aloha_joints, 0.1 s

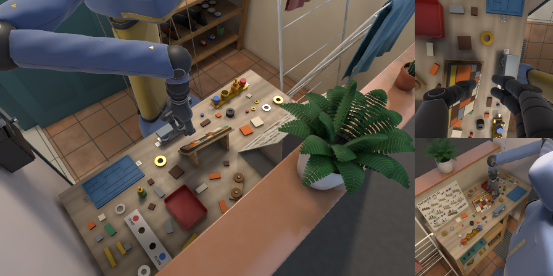R joints 99 94 -113 126 -80 -6 -31, 412 -586 169, -5 4 -100, -88 47 6, 30, tips 0 -27 177, 15 25 178, -15 25 178. Torso joints 811. Base. Camera 721 -1112 1009, -19 51 -84, 93 36 1
[1.722, 1.643, -1.980, 2.203, -1.394, -0.106, -0.534, 0.19, 0.000, -0.027, 0.177, 0.015, 0.025, 0.178, -0.015, 0.025, 0.178, 0.811, 0.000, 0.000, 0.000]

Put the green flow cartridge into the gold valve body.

[1.772, 1.734, -2.000, 2.115, -1.427, -0.107, -0.699, 0.19, 0.000, -0.027, 0.176, 0.015, 0.025, 0.178, -0.015, 0.026, 0.178, 0.810, 0.000, 0.000, 0.000]
